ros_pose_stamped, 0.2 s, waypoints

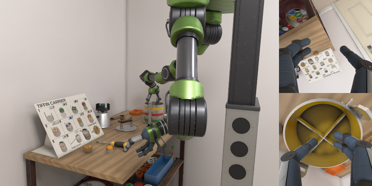R 527 -679 960, 1 0 -100, 72 69 0, 34, tips 0 -26 145, 12 25 146, -12 25 146. L 281 220 952, 69 6 -72, 35 85 40, 66, tips 0 42 146, 12 -41 147, -12 -40 147. Base. Camera -119 1088 1342, 39 -91 -15, -92 -40 2
right_pose: {position: {x: 0.5270, y: -0.6786, z: 0.9597}, orientation: {x: 0.392, y: 0.920, z: 0.000, w: 0.005}}
right_gripper: {position: 0.0341}
right_thumb: {thumb_x: 0.0000, thumb_y: -0.0260, thumb_z: 0.1451}
right_index: {index_x: 0.0115, index_y: 0.0253, index_z: 0.1459}
right_middle: {middle_x: -0.0115, middle_y: 0.0251, middle_z: 0.1464}
left_pose: {position: {x: 0.2805, y: 0.2197, z: 0.9520}, orientation: {x: 0.246, y: 0.895, z: 0.127, w: 0.350}}
left_gripper: {position: 0.0655}
left_thumb: {thumb_x: 0.0000, thumb_y: 0.0420, thumb_z: 0.1456}
left_index: {index_x: 0.0115, index_y: -0.0407, index_z: 0.1466}
left_middle: {middle_x: -0.0115, middle_y: -0.0405, middle_z: 0.1467}
base: {forward: 0.0000, left: 0.0000, turn_left: 0.000}

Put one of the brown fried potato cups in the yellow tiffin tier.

right_pose: {position: {x: 0.5401, y: -0.6455, z: 1.0273}, orientation: {x: 0.388, y: 0.922, z: 0.001, w: -0.001}}
right_gripper: {position: 0.0470}
right_thumb: {thumb_x: 0.0000, thumb_y: -0.0355, thumb_z: 0.1451}
right_index: {index_x: 0.0115, index_y: 0.0343, index_z: 0.1459}
right_middle: {middle_x: -0.0115, middle_y: 0.0346, middle_z: 0.1464}
left_pose: {position: {x: 0.2802, y: 0.2189, z: 0.9524}, orientation: {x: 0.242, y: 0.898, z: 0.125, w: 0.346}}
left_gripper: {position: 0.0661}
left_thumb: {thumb_x: 0.0000, thumb_y: 0.0424, thumb_z: 0.1456}
left_index: {index_x: 0.0115, index_y: -0.0411, index_z: 0.1466}
left_middle: {middle_x: -0.0115, middle_y: -0.0408, middle_z: 0.1467}
base: {forward: 0.0000, left: -0.0004, turn_left: 0.000}
